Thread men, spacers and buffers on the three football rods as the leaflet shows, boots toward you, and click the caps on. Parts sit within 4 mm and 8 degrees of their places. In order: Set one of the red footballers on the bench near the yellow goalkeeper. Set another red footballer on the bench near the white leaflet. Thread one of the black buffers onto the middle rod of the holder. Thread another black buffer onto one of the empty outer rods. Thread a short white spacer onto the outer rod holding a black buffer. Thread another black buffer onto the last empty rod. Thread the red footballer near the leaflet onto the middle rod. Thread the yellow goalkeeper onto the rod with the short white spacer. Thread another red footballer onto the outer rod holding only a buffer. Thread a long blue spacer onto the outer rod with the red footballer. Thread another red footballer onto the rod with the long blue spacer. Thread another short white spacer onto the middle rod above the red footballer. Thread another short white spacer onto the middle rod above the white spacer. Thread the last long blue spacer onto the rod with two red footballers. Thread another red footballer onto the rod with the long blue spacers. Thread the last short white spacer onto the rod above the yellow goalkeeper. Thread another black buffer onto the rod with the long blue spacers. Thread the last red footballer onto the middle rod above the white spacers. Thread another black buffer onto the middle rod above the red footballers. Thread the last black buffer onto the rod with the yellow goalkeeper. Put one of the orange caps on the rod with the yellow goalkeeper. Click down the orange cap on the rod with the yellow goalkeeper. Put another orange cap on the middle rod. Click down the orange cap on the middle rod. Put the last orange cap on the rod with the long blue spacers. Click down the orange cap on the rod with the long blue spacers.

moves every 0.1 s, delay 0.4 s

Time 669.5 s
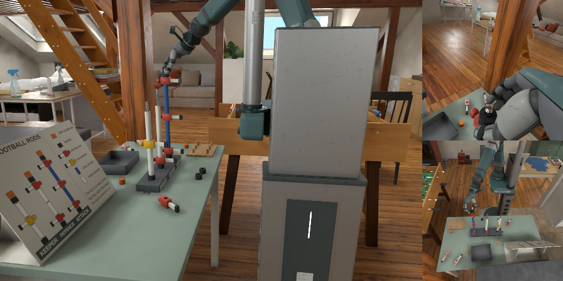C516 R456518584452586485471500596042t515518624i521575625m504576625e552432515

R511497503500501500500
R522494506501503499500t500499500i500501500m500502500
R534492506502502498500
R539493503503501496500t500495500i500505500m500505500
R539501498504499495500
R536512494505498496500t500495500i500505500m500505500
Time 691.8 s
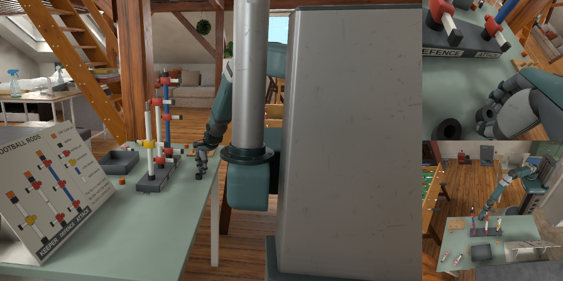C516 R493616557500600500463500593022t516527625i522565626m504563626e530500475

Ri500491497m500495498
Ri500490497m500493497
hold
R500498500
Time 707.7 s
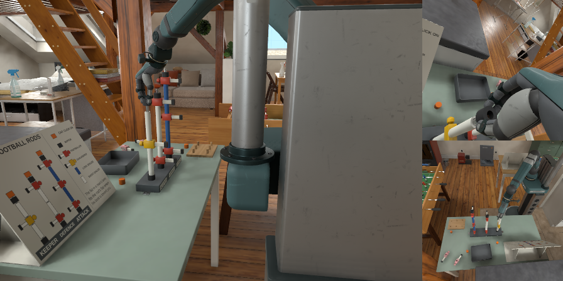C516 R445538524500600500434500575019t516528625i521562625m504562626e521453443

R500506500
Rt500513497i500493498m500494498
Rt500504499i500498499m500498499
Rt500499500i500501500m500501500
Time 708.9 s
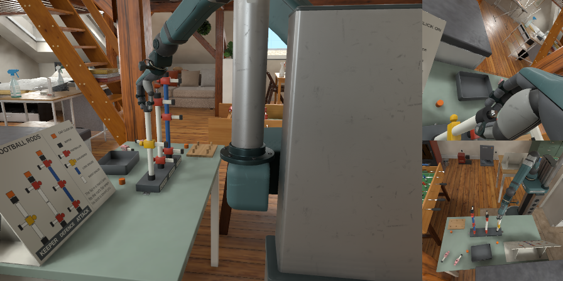C516 R445544524500600500434500575037t516520625i521572625m504572626e520454444

hold
R501488500
R500478500501499500500
R499476498502497500500
R497483496503495499500
R494489494504494499500
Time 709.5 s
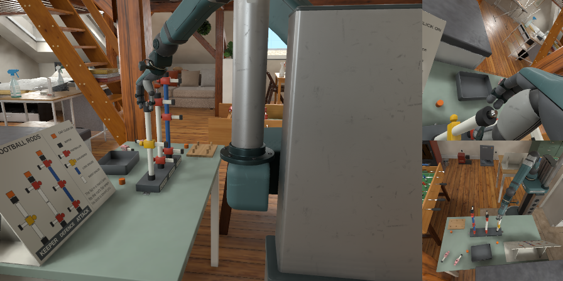C516 R445542524500600500434500575043t516518624i521576625m504576625e520454444

R491495491504493499500
R487503488505491499500t500505500i500497500m500499500
R482510486506489498500t500500501i500499500m500501500
R477521486508487498500t500506500i500496500m500498500
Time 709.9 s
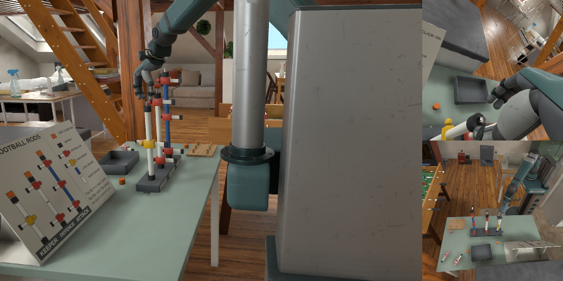C516 R444534523501600504430498571043t516518624i521576625m504576625e522451441

R474531488510486498500t499499500i500501500m500499500
R474541493511485498500i500501500
R474548498511486497500
R476552503512486497500
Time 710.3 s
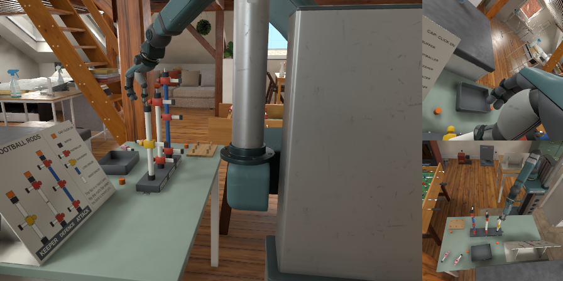C516 R437538518502599514420494559040t516520624i521574625m504576625e518452440

R478554506512487497500
R480553508511489497500
R482553510510490497500
R485554514509491496500
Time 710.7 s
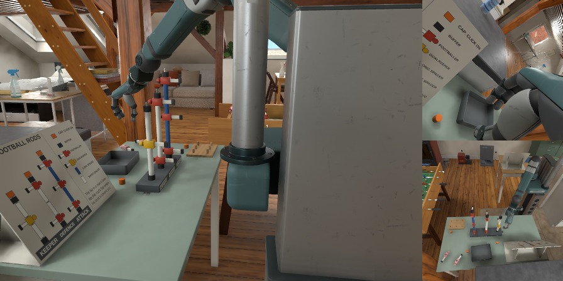C516 R425560519503595532408490537040t515519624i521575625m504574625e509463444

R487553517508492495500
R490551517506493495500
R493547515505495495500
R496538511503496495500
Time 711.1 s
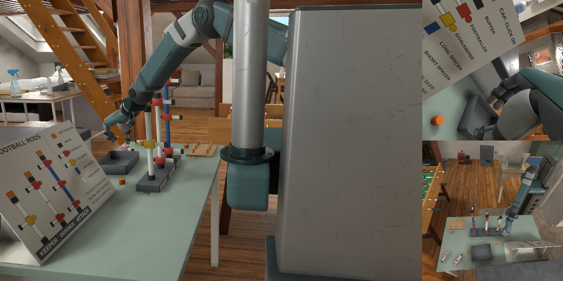C516 R419579524503590543403491524040t515519624i521575625m504574625e501483449

R498527506501497496500
R499514502
hold
hold
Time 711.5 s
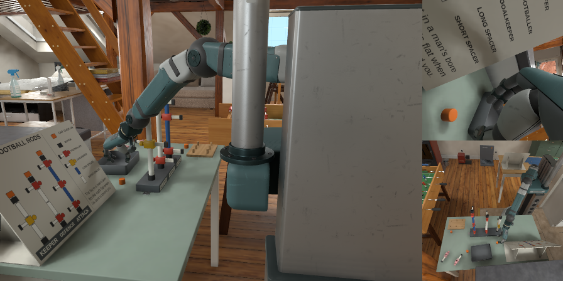C516 R416599530506587549401498515040t515519624i521575625m504574625e498505453

R501499500500500500500
R501501500
R500509500
R500518500
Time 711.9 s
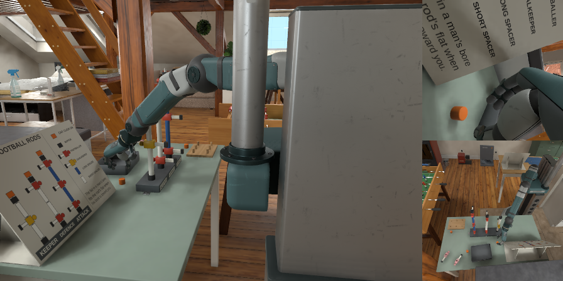C516 R416603531507587550401500514040t515519624i521575625m504574625e498510453

R501525500
R501527500t500504500i500495500m500495500
R500523500
R500517500t500504500i500495500
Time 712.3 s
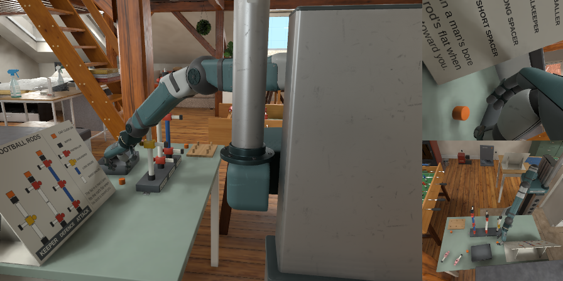C516 R416607531507587550401500514040t515519624i521575625m504574625e498514453

R500509500t500504500i500495500m500495500
Ri500495500
Rt500503500i500495500m500495500
Rt500504500i500495500m500495500
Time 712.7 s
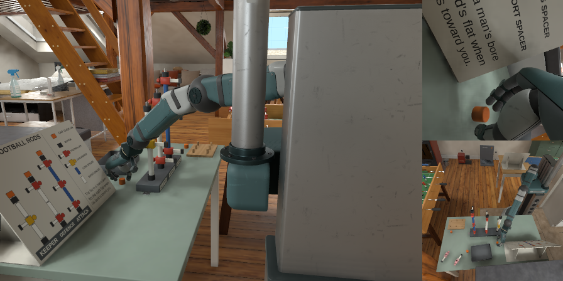C516 R416616531507587550401500514032t515523624i521570625m504570625e499525453

Ri500495500m500495500
Rt500504500i500495500m500495500
Rt500499500i500499500m500495500
Rm500495500
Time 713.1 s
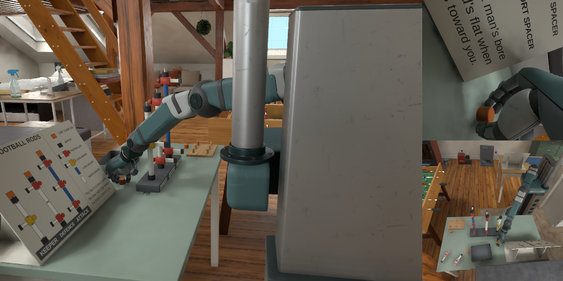C516 R416617531507587550401500514023t515526624i521564626m504564625e499526453

Rt500506499i500495499m500499500
Rt501515496i499491497m500499498
Rt501517496i499490497m500499498
Rm500497498
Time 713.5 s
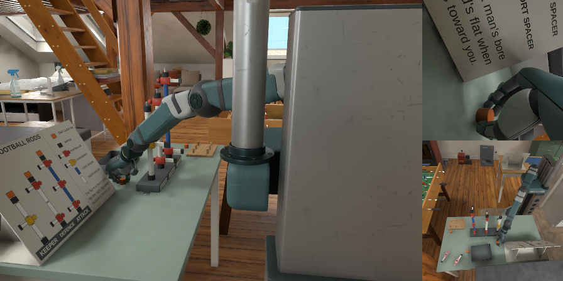C516 R416617531507587550401500514020t515526624i521562626m504559626e499526453

R500498500i500490496m500495498
R500488499t503514496i500489496
R500475498
R501462495t503516495i499489496
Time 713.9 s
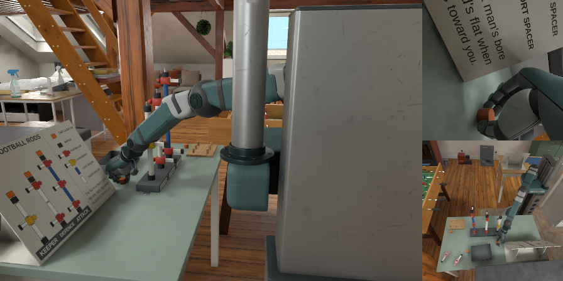C516 R416617531507587550401500514017t514529624i521561626m504561625e499526453

R502454492500499499500i499488496m501495498
R503448490t503517495
R505445490t503519494i499486495m500494497
R507444491m500494498
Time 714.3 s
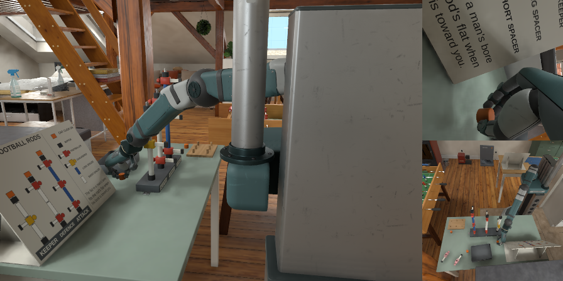C516 R416608530507586550401499514016t515529624i522560625m504560625e498514453

R508444493
R510444495
R512445496
R513445496
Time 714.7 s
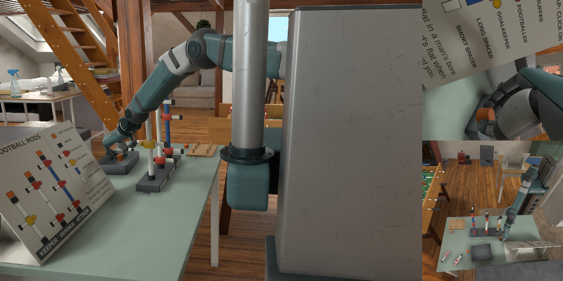C516 R417585526506586550401500513016t515529624i521560625m504560625e499490451

R514445497500501500500
R516446497499502500500
R520447498499502500500
R524449500500502500500
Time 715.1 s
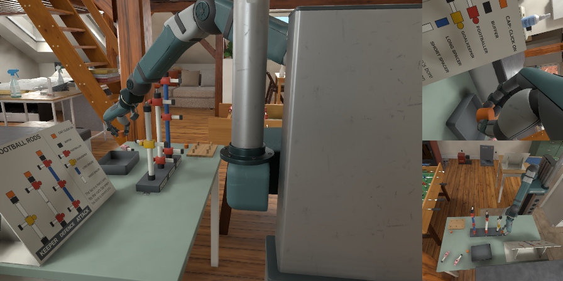C516 R423559523507586550401500513016t515529624i521560625m504560625e505471446

R528452502500503500500
R531461503499504499500
R531471504499504499500
R527486504500503500500
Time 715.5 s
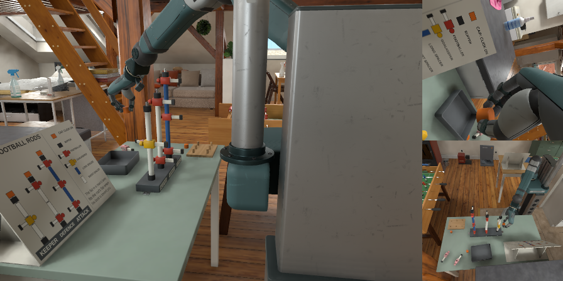C516 R430540522507586550401499516016t515529624i521560625m504560625e514456440

R521500504500503500500
R512511503
R505515502
R502511501
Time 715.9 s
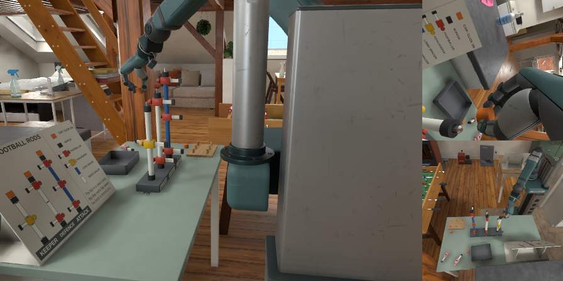C516 R442527523510587549402500521016t515529624i521560625m504560625e523446436

R501504500
hold
hold
hold
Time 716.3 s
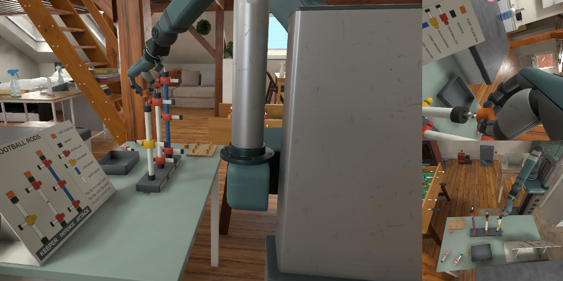C516 R445532523511587549402500522016t515529624i521560625m504560625e523446437

R500502500
R500504500
R500506500
R500506500
R500506500
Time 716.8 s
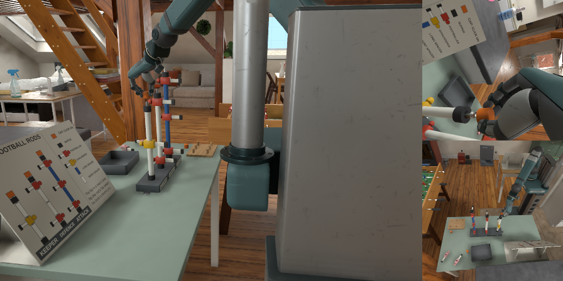C516 R445532523511587549402500522016t515529624i521560625m504560625e523447437

R500505500
R500505500
R500505500
R501506500
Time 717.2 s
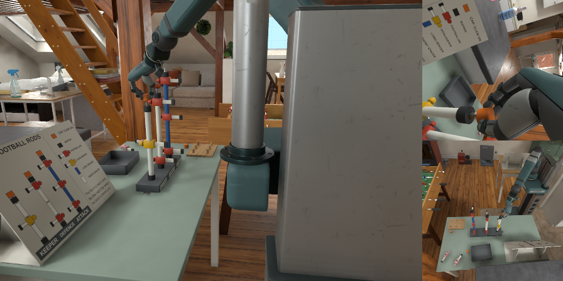C516 R445535523511587549402500522016t515529624i521560625m504560625e523447438

R501505500
R500503500
hold
hold
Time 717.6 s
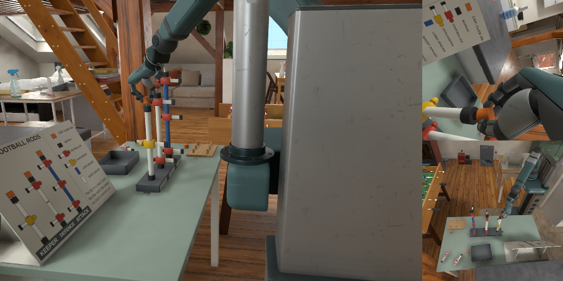C516 R445537523511587549402500522016t515529624i521560625m504560625e522448438

hold
R501501500t505528490i498480492m500491496
R501503500t506533486i498476490m501489495
R500505500t506534485i499476489m501488494
R500505500t505534485i499475489
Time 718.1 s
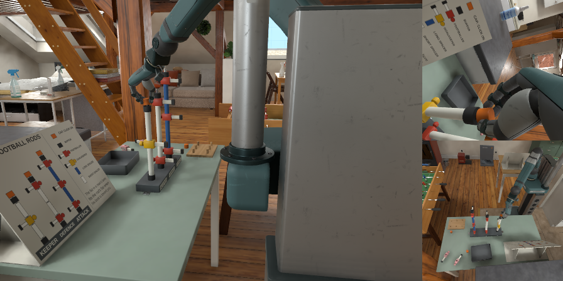C516 R445538523511587549402500522016t515529624i521560625m504560625e522449438

R500507499m500489495
R500509500
R500510500
R501512500
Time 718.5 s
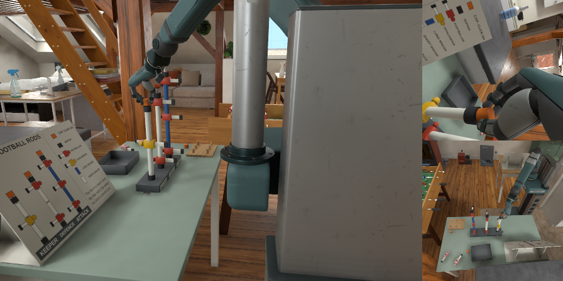C516 R445539523511586549402500522014t515530624i521560625m505559624e522449439

R501514500
R501515500t506534485i497477489
R500517500
R500518501
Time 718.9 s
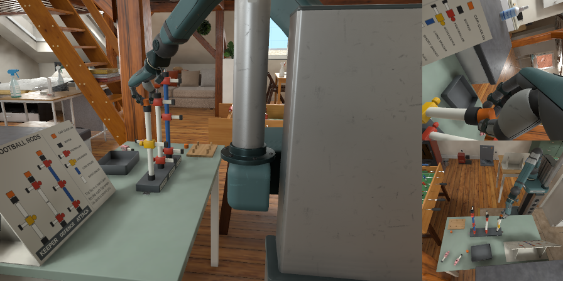C516 R445539523510586550402499522014t513530624i522559625m504559625e521449439

R500517501i495481491
hold
hold
hold
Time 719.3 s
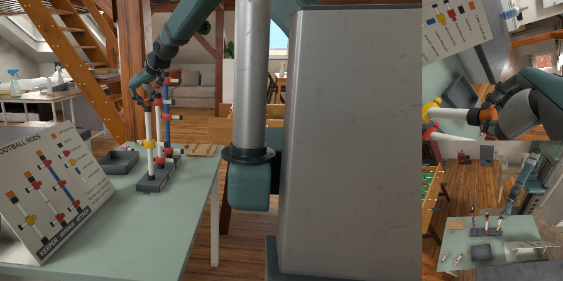C516 R445540523510586550402499522012t510531623i525556624m503560625e521449439

R500506502t505518495i496491497m501494498
R500498502t500501500i499500500m500499500
R500497502t500498500i500502500m500502500
Rt500496499i502504499m500504499
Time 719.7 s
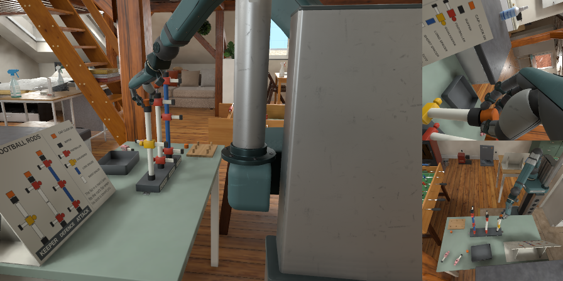C516 R445540523510586550403498522012t510531623i526555624m503560625e521449439

Rt501491499i501512500m500511499
Rt504491500i499515500m500511499
R500500500t504495501i497511501m500507500
Rt503500501i497505501
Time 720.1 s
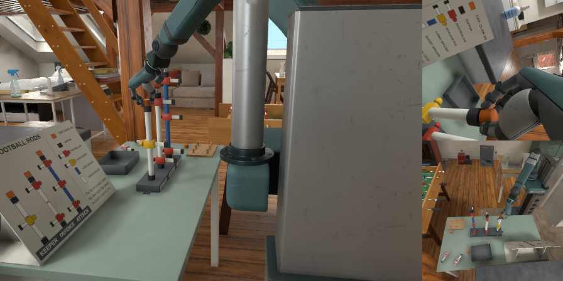C516 R445540523511587549403500522017t510528624i526558624m503562625e521449439

Rt502502501i497501501
Ri497500501
hold
hold
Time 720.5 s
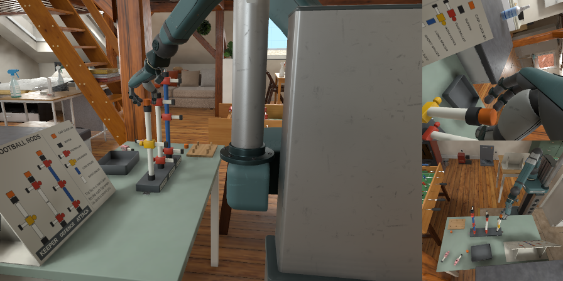C516 R445539523511587549402500522036t514520624i524571625m504572625e521449439

R498498490500498500500
R497495481
R497493480498500501500
R498494486496503502500
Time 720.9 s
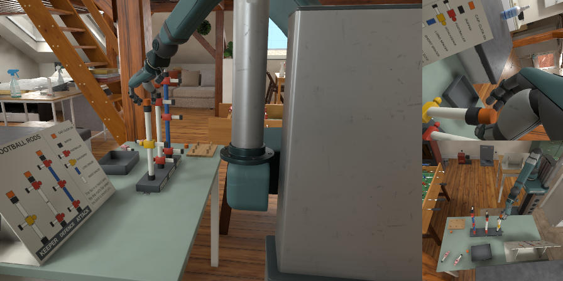C516 R445539523511587549402500522035t515522624i521572626m504572625e521449439

R498495493495504503500
R498495495495505502500
R499494497494506502500
R500493499494507503500
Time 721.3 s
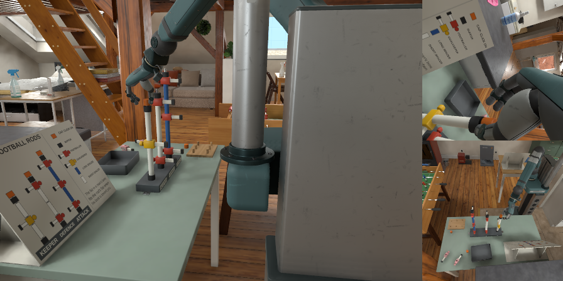C516 R444537516510588546402499522035t515522624i521571626m504572625e522446435

R501492503494508504500
R501491504493509504500
R502490507491511504500
R502490509490513505500
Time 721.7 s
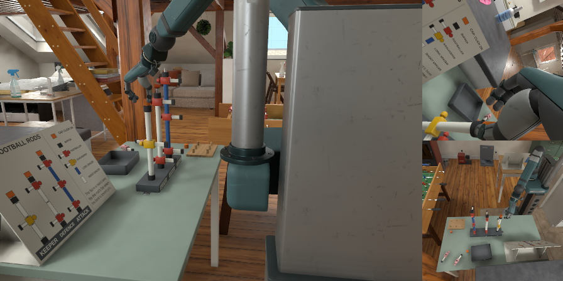C516 R443535515509592538405497530035t515522624i521571626m504572625e523445435

R503491512489515505500
R504492513490515505500
R504494513491514505500
R503497511492513505500
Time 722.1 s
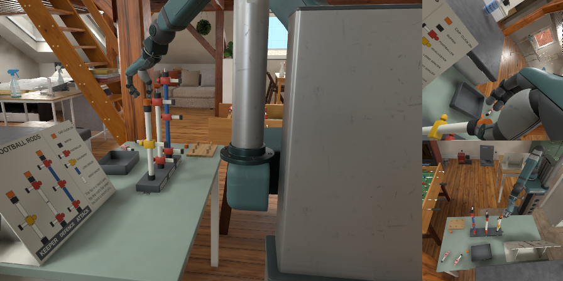C516 R444531517508596526411496545035t515522624i521571626m504572625e523446436

R502500509493511504500
R502502507495509503500
R502504506496507502500
R502505504496506502500
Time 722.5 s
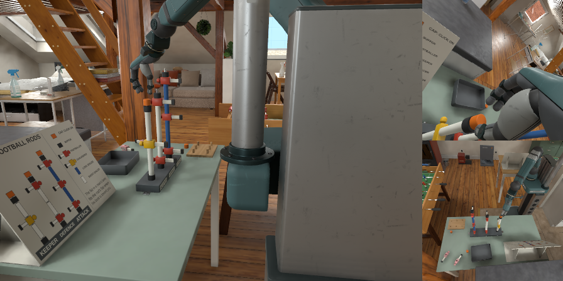C516 R445529521505599511423497563035t515522624i521571626m504572625e523448439

R501508503496506502500
R501508502497505502500
R501505501498503501500
hold
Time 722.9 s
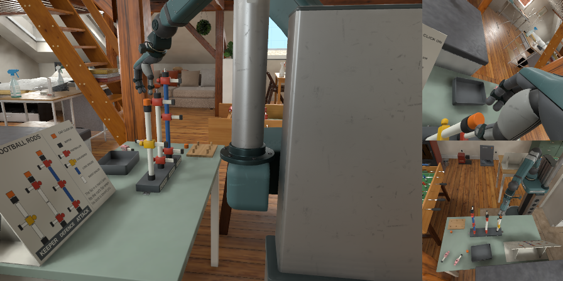C516 R445530524502600503430499572035t515522624i521571626m504572625e523450441

hold
Rt500505500i500494500m501496501
hold
Rt500505500i500494500m500495500
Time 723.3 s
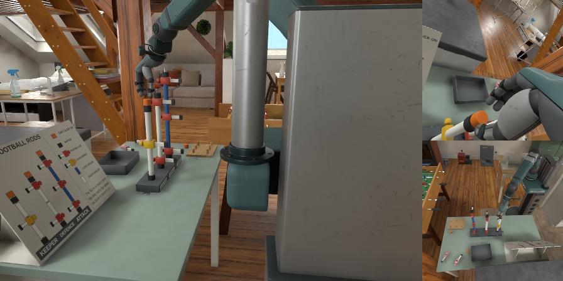C516 R446533524500600500434500575035t515522624i521571626m504572625e522451442

Rt500505500i500494500m500494500
Rt500505500i500494500m500494500
Ri500494500m500495500
Rt500504500i500493500m500494500
Rt500505500m500494500
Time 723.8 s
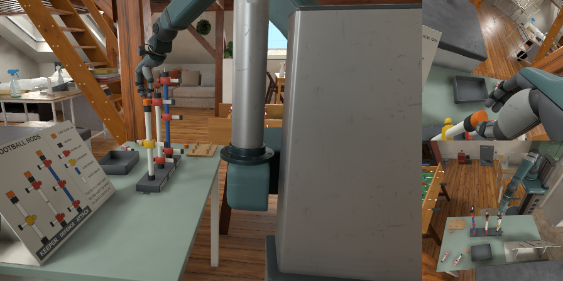C516 R446533524500600500434500575024t515527624i521565626m504568626e522451442

Rt500505500m500494500
Rt500505500
Rt501505499i500496499m500498499
Rt500502500i500500499
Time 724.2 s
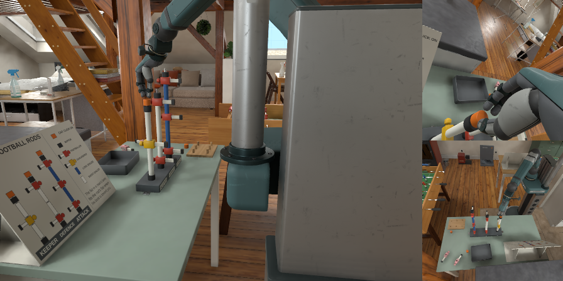C516 R446533524500600500434500575012t515532625i521558626m504561626e522451442

Ri500501500
hold
hold
R500501500
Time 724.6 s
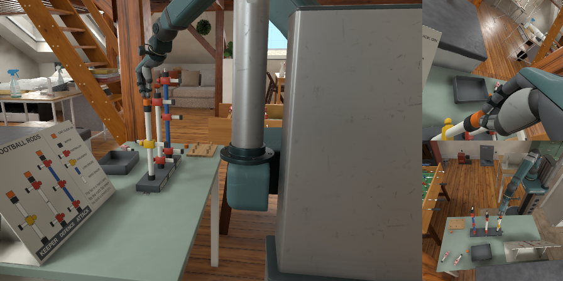C516 R446533524500600500434500575002t515538624i521554625m504556625e522451442

R500504500
R500506500
R500506500
R500505499
R501507499
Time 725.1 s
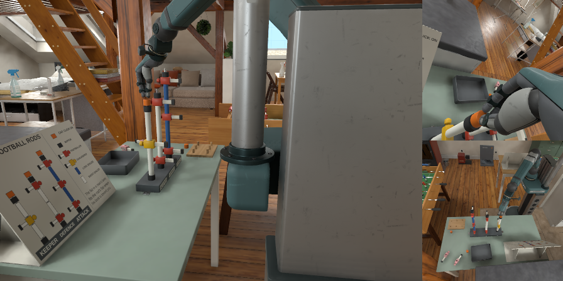C516 R446533524500600500434500575003t515538625i521556626m504556625e522451442

R501509500
R501512500
R501514499m500501501
R501516499
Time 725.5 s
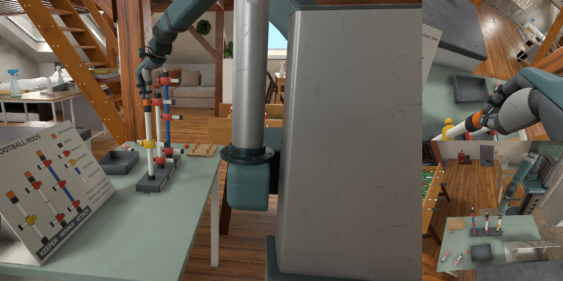C516 R445534524500600500434500575003t515538625i521556626m504556625e522451442

R501518499
R501520499i501500500
R501522499
R501525499
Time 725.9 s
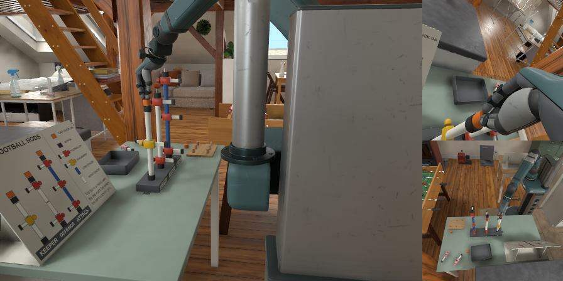C516 R445534524499600501434498575003t515538624i521556626m504555625e522451442

R498502502500500500500
hold
Rm499502502
Ri499500500m499500500
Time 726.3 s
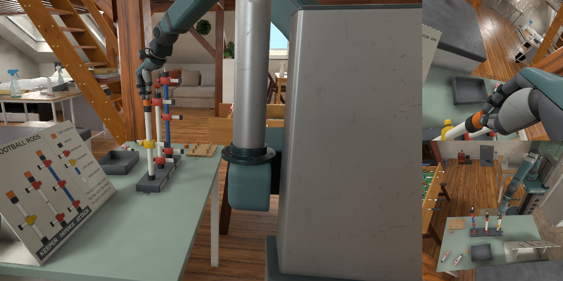C516 R445535524498600502434497575002t515538624i521555625m504555625e522451443

Rt500503499m500500499
hold
R499501501t501503499
R500493501t501504499
